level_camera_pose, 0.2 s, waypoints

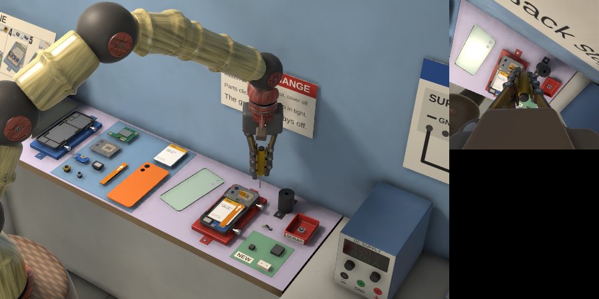R 88 1159 1383, 1 100 1, 100 -1 -4, 15. Camera 1280, 0 62 78, 100 0 0
R522790596501600501600499496015

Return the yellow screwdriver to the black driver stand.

R528787593500600500595500467000
